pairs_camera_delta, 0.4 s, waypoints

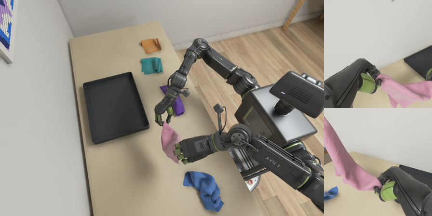R 20 80 971, 15 88 45, -91 30 -28, 0, tips 16 44 122, 20 58 125, 4 57 124, -13 54 122, -28 56 109. L 70 150 729, -34 34 88, 91 -13 40, 0, tips 15 -43 122, 21 -56 125, 4 -55 124, -12 -52 121, -28 -53 110. Base. Camera 1835, 0 -52 -85

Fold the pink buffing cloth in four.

R: position x=+0 y=+0 z=+0 rotation rx=+0.2 ry=-0.2 rz=+0.0 thumb thumb_x=+1 thumb_y=+9 thumb_z=-4 index index_x=+0 index_y=-8 index_z=-3 middle middle_x=+0 middle_y=-2 middle_z=-1 ring ring_x=+0 ring_y=+1 ring_z=+0 little little_x=+0 little_y=+1 little_z=+0 | L: position x=+0 y=+0 z=+1 rotation rx=+0.1 ry=+0.1 rz=-0.1 thumb thumb_x=+2 thumb_y=-10 thumb_z=-4 index index_x=-1 index_y=+9 index_z=-3 middle middle_x=+0 middle_y=+2 middle_z=-1 ring ring_x=+0 ring_y=+0 ring_z=+0 | base forward=+0 left=+0 turn_left=-0.1
